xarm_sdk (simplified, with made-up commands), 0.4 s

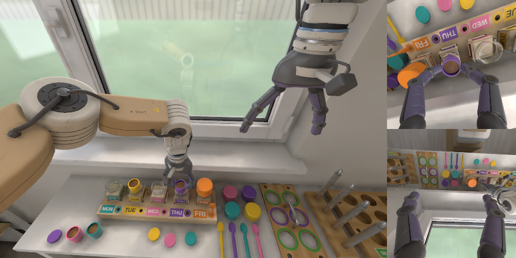R 375 -165 445, 0 0 -100, 0 100 0, 126, tips 0 -74 146, 0 74 147. L 435 68 134, 0 0 -100, 27 96 0, 34, tips 0 25 146, 0 -25 147. Base. Camera 107 3 645, 79 4 -61, 5 -100 0
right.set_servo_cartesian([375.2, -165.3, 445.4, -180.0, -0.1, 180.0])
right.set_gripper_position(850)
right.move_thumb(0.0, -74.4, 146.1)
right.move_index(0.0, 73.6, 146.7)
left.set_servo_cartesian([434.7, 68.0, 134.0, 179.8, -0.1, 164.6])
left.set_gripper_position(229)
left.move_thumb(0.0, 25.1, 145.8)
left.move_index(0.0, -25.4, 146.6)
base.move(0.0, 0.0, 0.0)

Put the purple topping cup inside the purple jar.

right.set_servo_cartesian([375.1, -165.5, 445.4, -180.0, -0.1, 180.0])
left.set_servo_cartesian([434.9, 67.2, 127.6, 179.8, 0.1, 164.5])
left.set_gripper_position(127)
left.move_thumb(0.0, 14.4, 142.6)
left.move_index(0.0, -8.6, 141.8)
base.move(0.2, -0.1, 0.0)
